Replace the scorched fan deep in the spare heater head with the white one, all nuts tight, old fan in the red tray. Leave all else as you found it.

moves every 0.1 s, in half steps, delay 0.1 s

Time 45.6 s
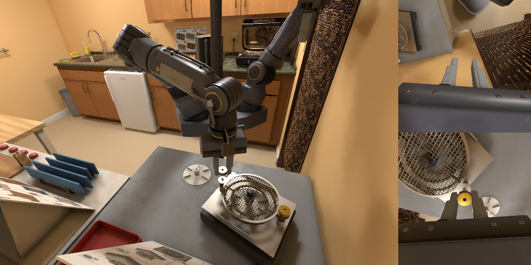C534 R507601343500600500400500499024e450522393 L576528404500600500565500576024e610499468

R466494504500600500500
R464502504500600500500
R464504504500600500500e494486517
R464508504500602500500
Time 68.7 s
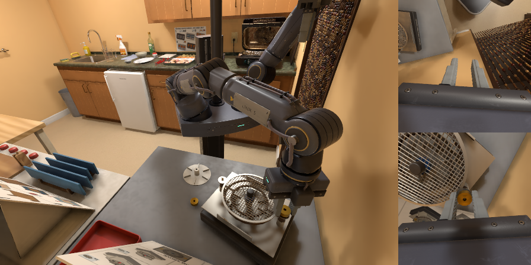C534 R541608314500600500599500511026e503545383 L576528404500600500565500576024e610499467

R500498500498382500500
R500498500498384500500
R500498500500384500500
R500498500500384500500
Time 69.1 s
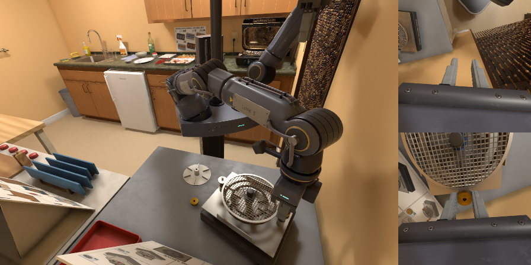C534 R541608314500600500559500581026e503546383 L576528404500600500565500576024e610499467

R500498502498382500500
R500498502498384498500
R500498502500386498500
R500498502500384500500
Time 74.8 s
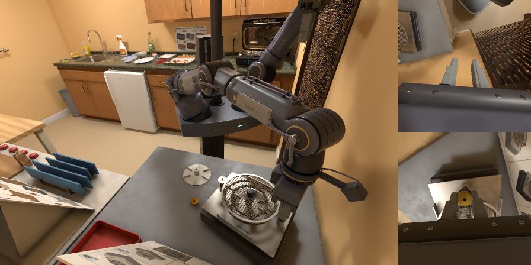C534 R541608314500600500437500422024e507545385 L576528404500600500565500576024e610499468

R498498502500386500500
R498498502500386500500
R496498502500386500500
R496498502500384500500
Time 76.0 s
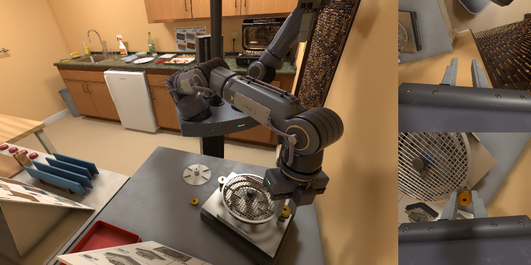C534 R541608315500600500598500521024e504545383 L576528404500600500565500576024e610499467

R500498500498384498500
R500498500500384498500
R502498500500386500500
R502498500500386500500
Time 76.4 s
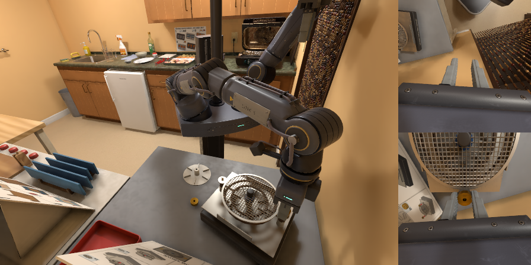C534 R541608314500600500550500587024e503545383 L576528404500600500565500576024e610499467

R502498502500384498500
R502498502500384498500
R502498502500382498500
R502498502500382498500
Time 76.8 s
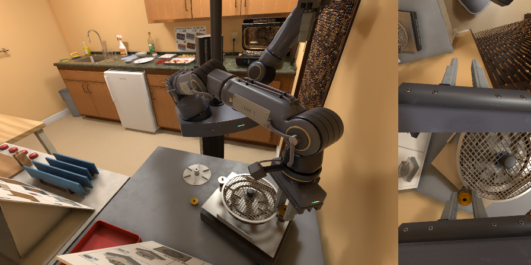C534 R541608314499600500471500596024e502546382 L576528404500600500565500576024e610499467

R502498502500390498500e491508495
R500498504500402500500
R500498504500426500500
R500498504500464498500
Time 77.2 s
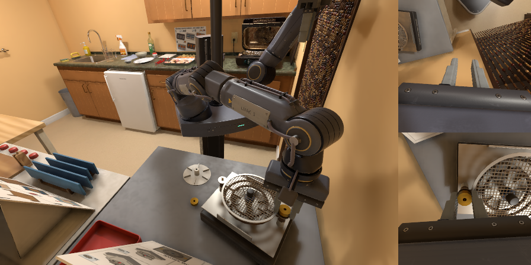C534 R541608314500600500411500546024e501547382 L576528404500600500565500576024e610499468

R500498504500490498500
hold
hold
R500498504500500500510
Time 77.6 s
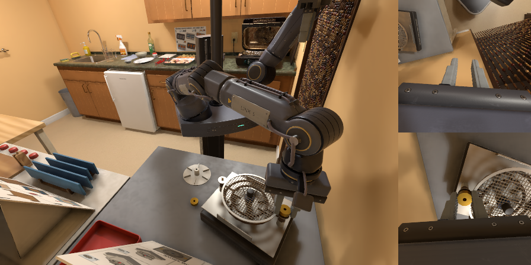C534 R541608314500600500405500531024e500546382 L576528404500600500565500576024e610499468

hold
hold
hold
hold
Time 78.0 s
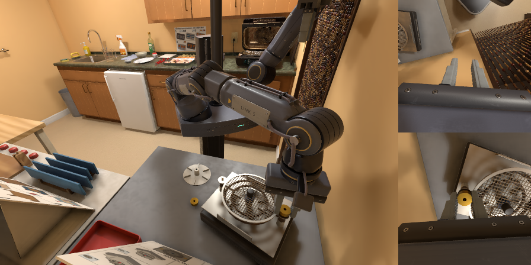C534 R541608314500600500405500531031e501546382 L576528404500600500565500576024e610499468

hold
R498498502500518500500
R498498502500550500500
R498498502500580498500
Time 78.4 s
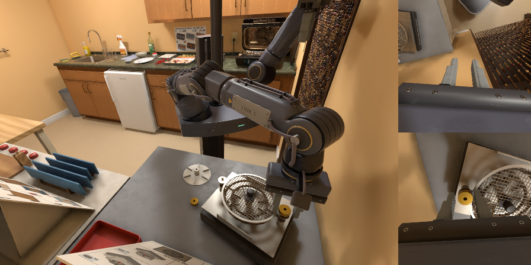C534 R542607314500600500408500539034e501547382 L576528404500600500565500576024e610499468

R498498502500602498500
R496498502500612500500
R498500504500614500500
R496500502500614500500
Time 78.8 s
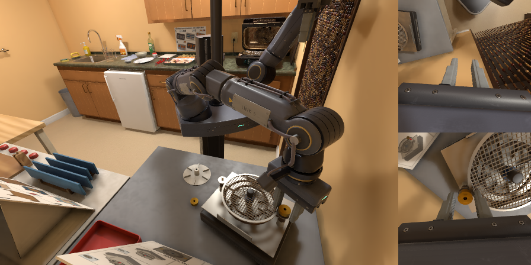C534 R541607314500600500458500591034e501546382 L576528404500600500565500576024e610499468

R496498502500616500500
R498498502500614500500
R498498504500616498500
R498498504500616498500
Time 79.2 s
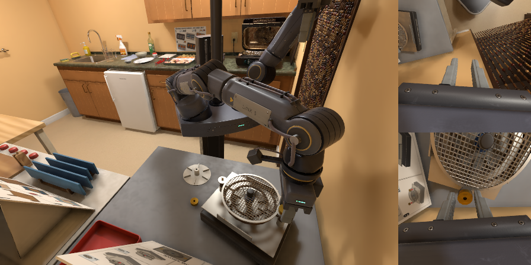C534 R541608314500600500538500592034e503546383 L576528404500600500565500576024e610499468

R498498502500616500500
R500500502500614500500
R498500502500614500500
R496498504500616498500
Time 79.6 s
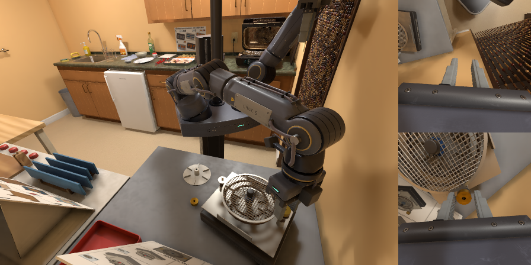C534 R542608314500600500594500534034e504546383 L576528404500600500565500576024e610499468

R496498504500616498500
R496498502500614500500
R498498502500616500500
R500498502500616498500
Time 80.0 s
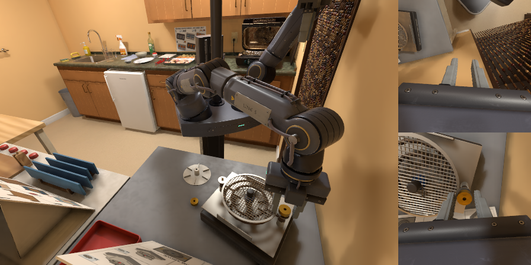C534 R541608314500600500588500452034e504545384 L576528404500600500565500576024e610499468

R498498502500614498500
R498498502500614500500
R498498502500614500500
R498498504500610500500
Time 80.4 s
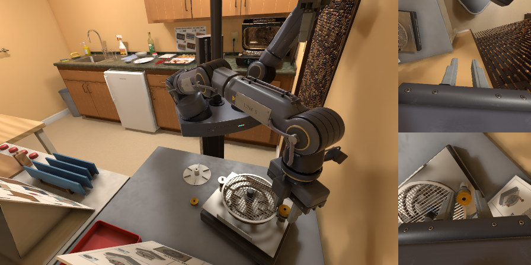C534 R541607314500600500525500403034e505545384 L576528404500600500565500576024e610499468

R498498504500596500500
R498500502500566500500
R498500502500532498500
hold
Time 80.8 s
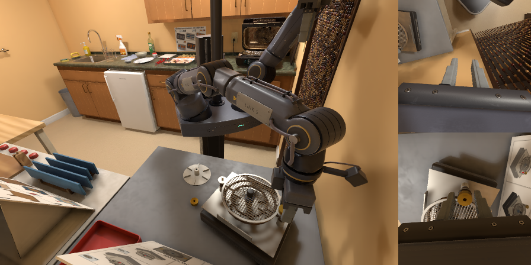C534 R542608314500600500466500406034e507546384 L576528404500600500565500576024e610499468

hold
R496498502498500500466
hold
R498498502500500500500
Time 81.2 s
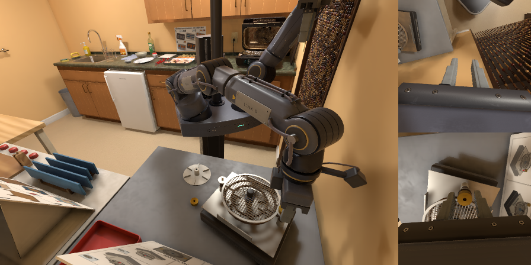C534 R541608314500600500465500407034e506544385 L576528404500600500565500576024e610499468

hold
hold
hold
R498498502500480500500
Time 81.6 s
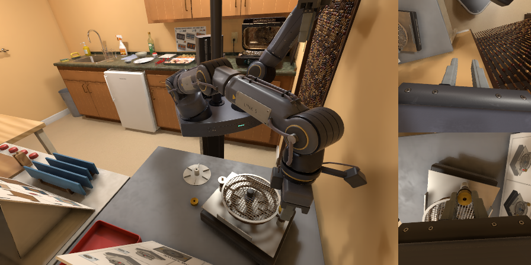C534 R541607314500600500465500406024e506545385 L576528404500600500565500576024e610499468

R498498502500446500500
R498498502500414500500
R498498502500396500500
R498498502500388500500
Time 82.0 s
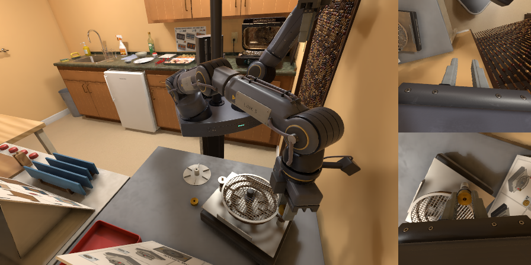C534 R541607314500600500507500400024e506545384 L576528404500600500565500576024e610499468

R498498502500384500500
R498498502498386500500
R498498500498384500500
R498496500500384500500
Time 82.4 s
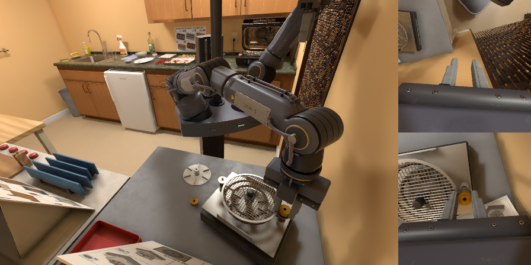C534 R541607314500600500579500438024e505545384 L576528404500600500565500576024e610499468

R498496500500386500500
R500496500498386500500
R500496500498384500500
R500496500498384500500
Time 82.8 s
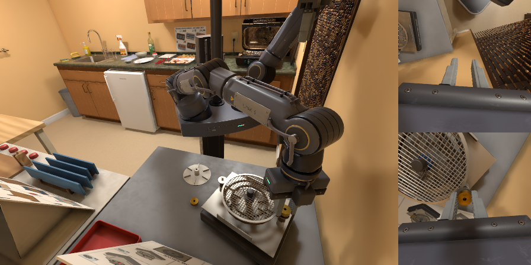C534 R541607314500600500599500517024e504545383 L576528404500600500565500576024e610499467

R500496500498386500500
R500496500498386500500
R500496500498384500500
R500494500498384500500
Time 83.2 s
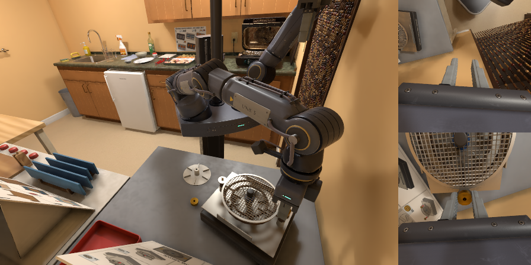C534 R541607314500600500553500585024e503546383 L576528404500600500565500576024e610499467

R500494502498386500500
R500494502498384500500
R500494502500384500500
R500494502500382500500
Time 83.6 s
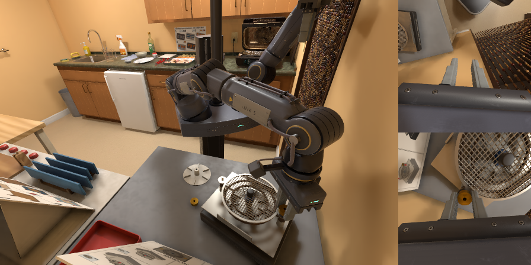C534 R541607314500600500473500596024e502546382 L576528404500600500565500576024e610499468

R500494502500386498500
R500494502500384498500
R500494502500386500500
R500494502500392500500
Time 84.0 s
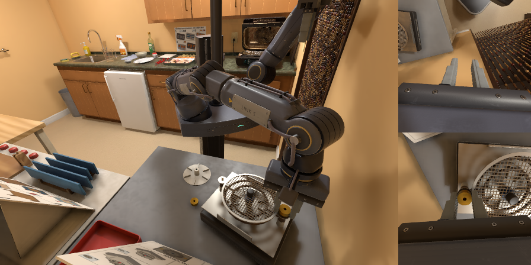C534 R541607314500600500411500545024e501546382 L576528404500600500565500576024e610499468

R500494502500400498500
R500494502500426498500
R498498504500462500500
hold
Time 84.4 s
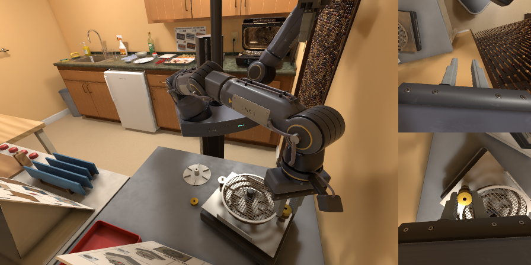C534 R541607314500600500401500485024e501547382 L576528404500600500565500576024e610499468

hold
hold
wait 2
R496498504
hold
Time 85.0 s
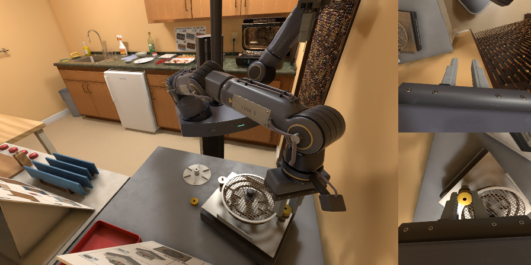C534 R541607314500600500401500484024e501547382 L576528404500600500565500576024e610499468

hold
hold
R496476504500506500500
R497456508500516500500
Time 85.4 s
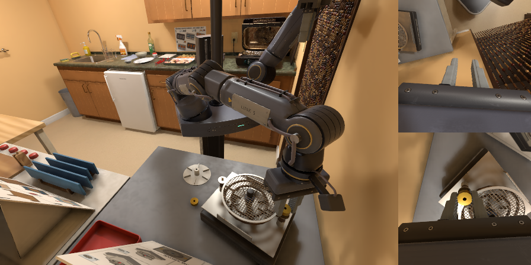C534 R541606314500600500401500484024e501546382 L576528404500600500565500576024e610499468

R495454527498546500500
R491472545500578500500e458430519
R489486558500596498500
R488498566500604498500
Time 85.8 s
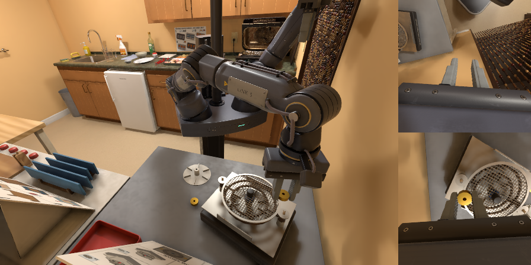C534 R540599320500600500403500524024e497537384 L576528404500600500565500576024e610499468

R488504568500606500500
R488506568502606500500
R490506568502606500500
R488508570502608500500
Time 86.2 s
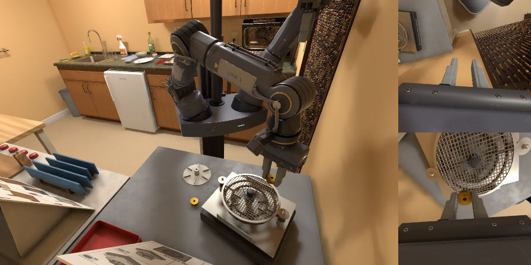C534 R538600334500600500447500585024e490522392 L576528404500600500565500576024e610499468

R490510568500604500500
R490510566500604500500
R490512566500606500500
R488516566502606500500
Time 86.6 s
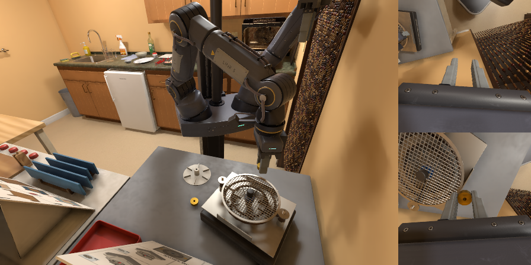C534 R536603348500600499520501598024e490512401 L576528404500600500565500576024e610499467

R489524564502606498500
R489530558500606498500
R492538549500604500500e536488534
R493548543500608500500
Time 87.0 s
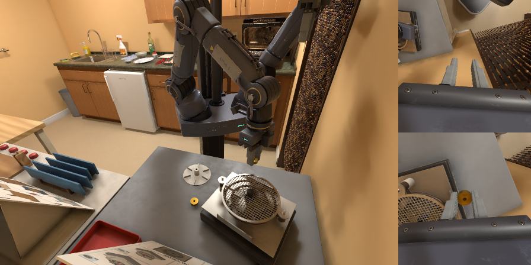C534 R534609360500600500583500556024e492506410 L576528404500600500565500576024e610499467

R494556533500604500500
R495560525502604500500
R496562519502606500500
R496562515500604500500
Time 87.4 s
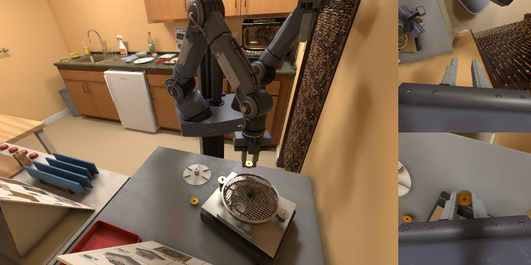C534 R533621366500600500599500483024e502507414 L576528404500600500565500576024e610499467

R497566512498582500500
R499566506498554498500
R496554502500526498500
R496536502
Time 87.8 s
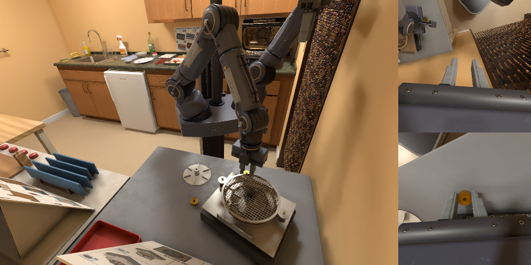C534 R533635368500600500577500436024e513513413 L576528404500600500565500576024e610499467

R498516502500500500500
hold
hold
hold
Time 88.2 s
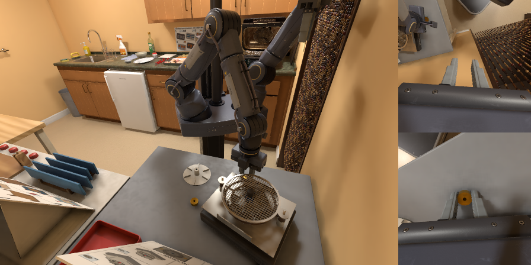C534 R533638368500600500576500435024e514516411 L576528404500600500565500576024e610499467

R498502502500500500514
hold
hold
hold
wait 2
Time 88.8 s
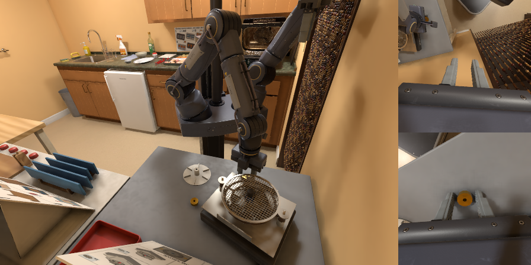C534 R533638368500600500576500435038e514516411 L576528404500600500565500576024e610499467

R498490502
R498470502
R498444500
R500418496
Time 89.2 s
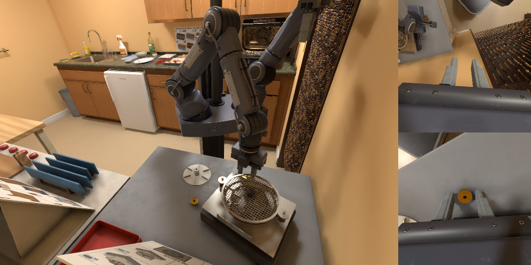C534 R533634368500600500576500435038e514515412 L576528404500600500565500576024e610499467

R497400488
R493396479
R490402463
R485418443
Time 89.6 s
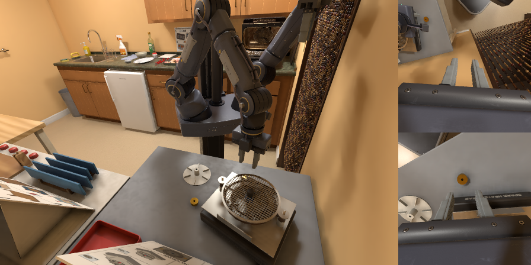C534 R532614365500600500576500435038e507506419 L576528404500600500565500576024e610499467

R481436424
R478454412
R477466404
R477472404
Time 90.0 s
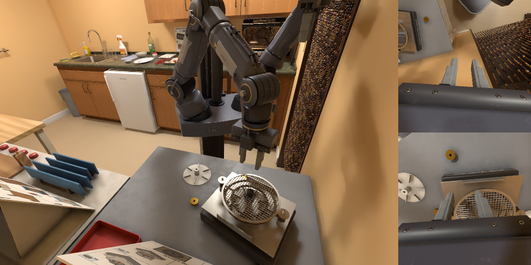C534 R528602348500600500576500435038e503507415 L576528404500600500565500576024e610499467

R479476410
R483482427
R488488451
R493494479
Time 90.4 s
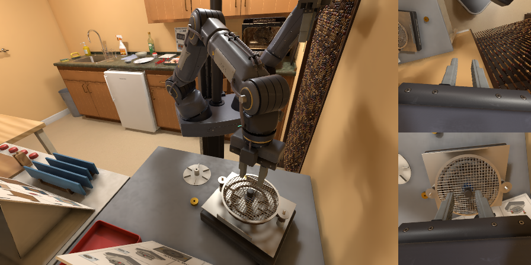C534 R525597330500600500576500435038e502515403 L576528404500600500565500576024e610499467

hold
hold
hold
hold
hold
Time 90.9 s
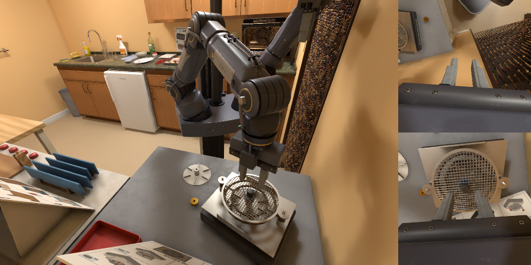C534 R524597329500600500576500435038e502517401 L576528404500600500565500576024e610499468

R500498500
hold
hold
hold
R498516502
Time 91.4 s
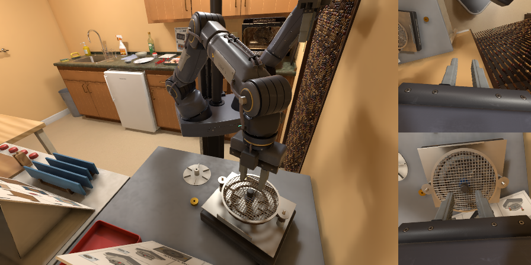C534 R524597328500600500576500435038e502517401 L576528404500600500565500576024e610499467

R498532502
R498544502
R498542500
R498534502
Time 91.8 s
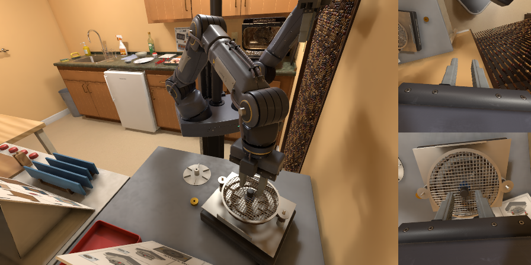C534 R525604329500600500576500435038e502518400 L576528404500600500565500576024e610499467

R498522502
R498510502
hold
hold
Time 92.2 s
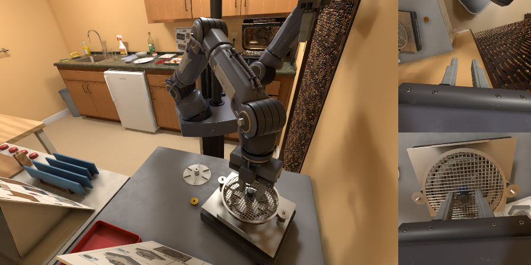C534 R524608328500600500576500435038e503520398 L576528404500600500565500576024e610499467

R498498502500500500462
hold
hold
hold
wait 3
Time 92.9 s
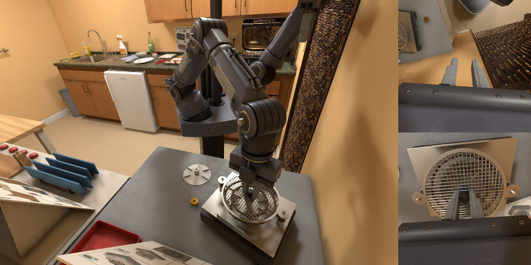C534 R524608328500600500576500435017e503520398 L576528404500600500565500576024e610499467

hold
R498480502
R500462504e503490510
R514446513
R529448525
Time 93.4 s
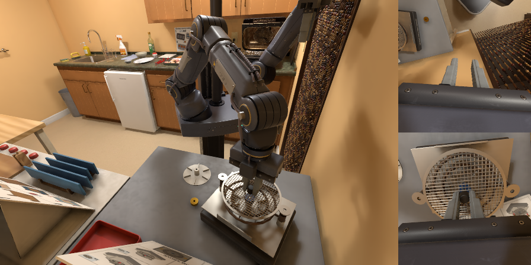C534 R525603329500600500576500435017e503519400 L576528404500600500565500576024e610499468

R551466542
R569494558
R580508567
R578510567
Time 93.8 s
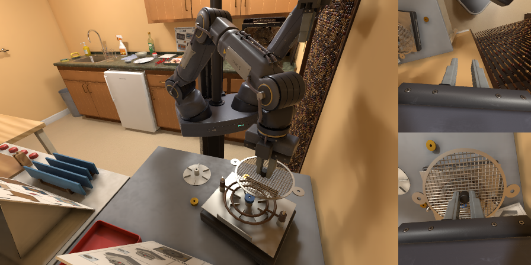C534 R537599338500600500576500435017e507515406 L576528404500600500565500576024e610499468

R578512565
R580514567
R576524564
R565538555
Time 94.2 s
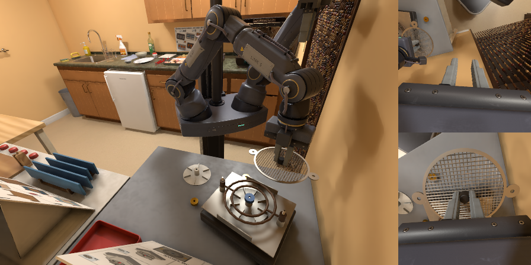C534 R554602352500600500576500435017e515514414 L576528404500600500565500576024e610499467

R540566536
R518588516
R502600504
R498600500
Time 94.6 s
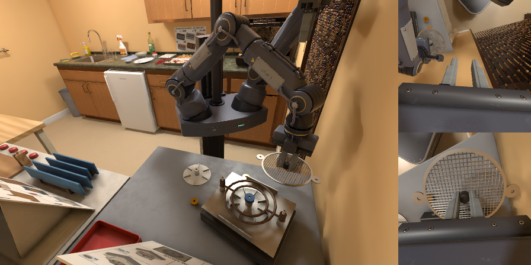C534 R562617358500600500576500435017e522519415 L576528404500600500565500576024e610499467

R496588500
R498568502
R496546502e515528492
R498526502
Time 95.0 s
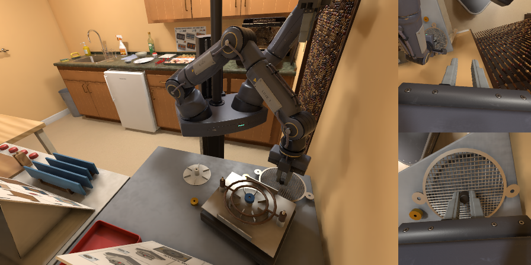C534 R562634358500600500576500435017e527528411 L576528404500600500565500576024e610499468

R498510500
R498502500
hold
hold
R498500502500500500522
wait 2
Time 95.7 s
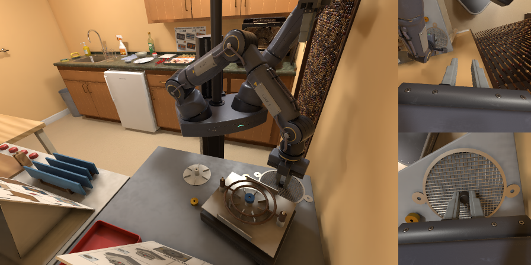C534 R562637358500600500576500435017e528530410 L576528404500600500565500576024e610499467

hold
hold
hold
R496486500
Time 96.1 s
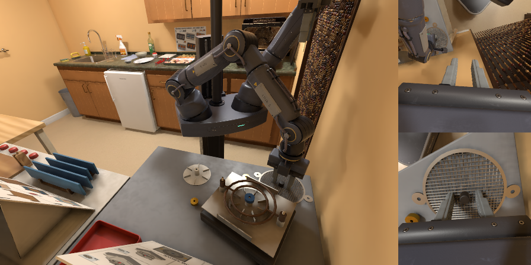C534 R562637358500600500576500435039e528530410 L576528404500600500565500576024e610499467

R496468500
R488444499
R471424495
R452414489
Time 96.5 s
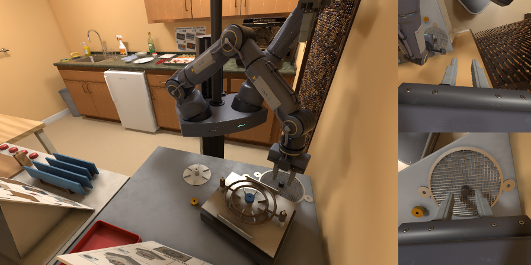C534 R560629358500600500576500435039e527527412 L576528404500600500565500576024e610499467

R442416485
R433422482
R429428482
R421436481
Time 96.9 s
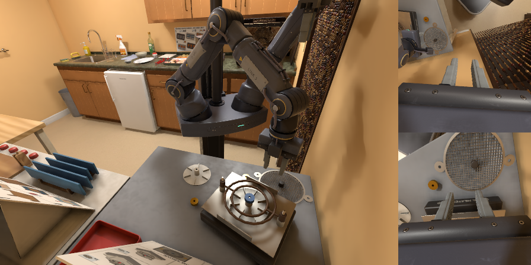C534 R548612354500600500576500435039e517515414 L576528404500600500565500576024e610499467

R413450478
R406466475
R402480473
R400488473
